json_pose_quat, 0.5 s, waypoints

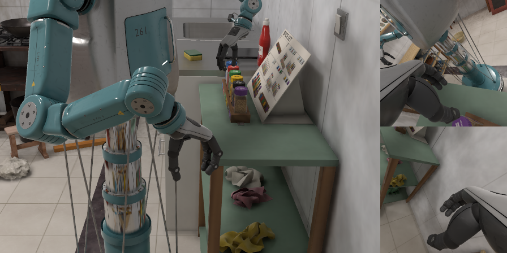R 422 -309 213, 0 0 -100, 50 86 0, 54, tips 15 12 124, 21 81 126, 4 81 125. L 167 422 212, 0 0 -100, 17 98 0, 54, tips 15 -12 125, 21 -81 125, 4 -81 125. Base. Camera 806 -1019 680, -44 80 -41, 87 49 1
{"right": {"position": [0.422, -0.309, 0.213], "rotation": [0.001, -0.261, -0.965, 0.001], "gripper": 0.054, "thumb": [0.015, 0.012, 0.124], "index": [0.021, 0.081, 0.126], "middle": [0.004, 0.081, 0.125]}, "left": {"position": [0.167, 0.422, 0.212], "rotation": [0.001, 0.087, 0.996, -0.001], "gripper": 0.054, "thumb": [0.015, -0.012, 0.125], "index": [0.021, -0.081, 0.125], "middle": [0.004, -0.081, 0.125]}, "base": [0.000, 0.000, 0.000]}

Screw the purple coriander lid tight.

{"done": true}
